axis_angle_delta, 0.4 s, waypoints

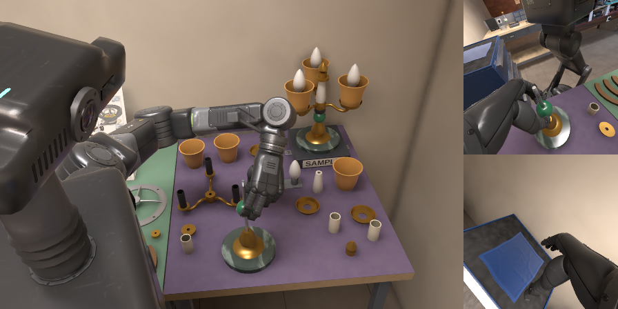R 340 -519 510, 0 0 -100, 100 0 0, 96, tips 15 -12 123, 21 106 124, 4 106 125, -13 107 122, -28 104 102. L 302 271 166, -37 13 -92, 34 94 0, 33, tips 15 -23 124, 24 -71 125, 6 -71 126, -10 -42 58, -22 -41 53. Base. Camera 91 -308 811, 24 74 -62, 93 -37 -8

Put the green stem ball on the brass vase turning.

right position: 0.0 0.0 0.0
left position: -0.1 0.1 -5.4; rotation: 0.90 0.39 -0.17 0.2; gripper: 1.8; thumb: 0.1 -0.6 -0.1; index: -0.1 0.2 -0.1; middle: 0.0 0.4 -0.1; ring: 0.0 0.0 -0.1; little: 0.0 0.0 0.0
base: 0.0 0.0 0.0
